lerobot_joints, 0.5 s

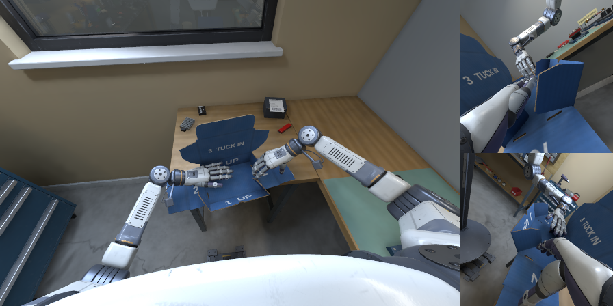R joints 31 51 -44 94 98 -73 -74, 454 -215 903, -1 10 -99, -11 99 10, 96, tips 15 -12 123, 21 107 124, 4 107 125, -13 107 122, -27 101 104. L joints 9 15 -19 91 79 -70 -71, 447 25 860, 2 -47 -88, -14 87 -47, 30, tips 56 -104 74, 27 -144 96, 5 -154 102, -18 -144 98, -41 -129 77. Torso joints 796. Base. Head -7 52. Camera 121 -10 1501, 61 -7 -79, -12 -99 0
{"right_j1.pos": 31.2, "right_j2.pos": 50.6, "right_j3.pos": -43.8, "right_j4.pos": 94.3, "right_j5.pos": 97.6, "right_j6.pos": -72.6, "right_j7.pos": -73.9, "right_grip.pos": 100, "right_thumb_x.pos": 15.1, "right_thumb_y.pos": -12.3, "right_thumb_z.pos": 123.0, "right_index_x.pos": 21.5, "right_index_y.pos": 106.9, "right_index_z.pos": 123.8, "right_middle_x.pos": 4.2, "right_middle_y.pos": 106.6, "right_middle_z.pos": 125.2, "right_ring_x.pos": -12.7, "right_ring_y.pos": 106.8, "right_ring_z.pos": 121.6, "right_little_x.pos": -27.4, "right_little_y.pos": 101.2, "right_little_z.pos": 103.9, "left_j1.pos": 9.1, "left_j2.pos": 15.3, "left_j3.pos": -19.2, "left_j4.pos": 91.1, "left_j5.pos": 78.5, "left_j6.pos": -69.8, "left_j7.pos": -71.1, "left_grip.pos": 31, "left_thumb_x.pos": 55.7, "left_thumb_y.pos": -103.7, "left_thumb_z.pos": 74.4, "left_index_x.pos": 27.1, "left_index_y.pos": -144.2, "left_index_z.pos": 96.4, "left_middle_x.pos": 4.9, "left_middle_y.pos": -153.5, "left_middle_z.pos": 101.9, "left_ring_x.pos": -17.5, "left_ring_y.pos": -144.3, "left_ring_z.pos": 98.0, "left_little_x.pos": -41.2, "left_little_y.pos": -128.6, "left_little_z.pos": 77.1, "t1.pos": 796.4, "forward.pos": 0.0, "left.pos": 0.0, "turn_left.pos": 0.0, "pan.pos": -6.7, "tilt.pos": 52.1}

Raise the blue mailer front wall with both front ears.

{"right_j1.pos": 40.0, "right_j2.pos": 49.8, "right_j3.pos": -49.0, "right_j4.pos": 106.0, "right_j5.pos": 79.4, "right_j6.pos": -76.3, "right_j7.pos": -40.1, "right_grip.pos": 100, "right_thumb_x.pos": 15.1, "right_thumb_y.pos": -11.7, "right_thumb_z.pos": 123.1, "right_index_x.pos": 21.5, "right_index_y.pos": 106.1, "right_index_z.pos": 123.7, "right_middle_x.pos": 4.4, "right_middle_y.pos": 106.7, "right_middle_z.pos": 125.0, "right_ring_x.pos": -12.8, "right_ring_y.pos": 106.3, "right_ring_z.pos": 121.5, "right_little_x.pos": -28.2, "right_little_y.pos": 104.2, "right_little_z.pos": 102.2, "left_j1.pos": 9.6, "left_j2.pos": 14.9, "left_j3.pos": -19.4, "left_j4.pos": 88.9, "left_j5.pos": 79.2, "left_j6.pos": -70.4, "left_j7.pos": -71.2, "left_grip.pos": 31, "left_thumb_x.pos": 55.8, "left_thumb_y.pos": -103.6, "left_thumb_z.pos": 74.5, "left_index_x.pos": 27.1, "left_index_y.pos": -144.4, "left_index_z.pos": 96.7, "left_middle_x.pos": 4.4, "left_middle_y.pos": -153.3, "left_middle_z.pos": 102.1, "left_ring_x.pos": -17.6, "left_ring_y.pos": -144.5, "left_ring_z.pos": 97.8, "left_little_x.pos": -42.3, "left_little_y.pos": -128.6, "left_little_z.pos": 74.0, "t1.pos": 795.9, "forward.pos": 0.0, "left.pos": 0.0, "turn_left.pos": 0.0, "pan.pos": -6.7, "tilt.pos": 52.0}
